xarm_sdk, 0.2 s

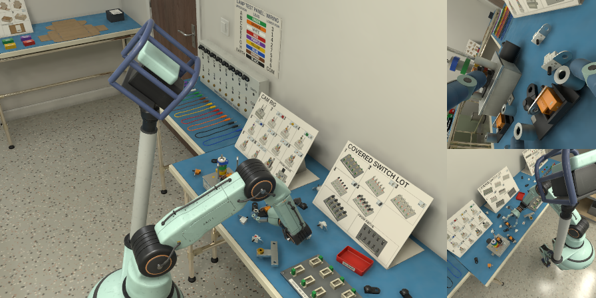R 384 389 55, -28 93 -26, 6 -25 -97, 107, tips 0 -51 148, 61 29 148, -59 28 147. Base. Camera 88 -1042 1284, 7 83 -55, 100 -9 -1
arm.set_servo_cartesian([383.7, 388.6, 55.3, -104.9, 0.7, 16.5])
arm.set_gripper_position(637)
arm.move_thumb(0.0, -51.1, 147.7)
arm.move_index(61.1, 29.0, 147.6)
arm.move_middle(-58.9, 27.5, 147.5)
base.move(0.0, 0.0, 0.0)

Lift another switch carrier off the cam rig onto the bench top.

arm.set_servo_cartesian([383.6, 388.6, 55.7, -104.9, 0.7, 16.5])
arm.set_gripper_position(545)
arm.move_thumb(0.0, -54.7, 148.2)
arm.move_index(45.1, 23.5, 149.1)
arm.move_middle(-43.9, 22.5, 148.9)
base.move(0.0, 0.1, 0.0)
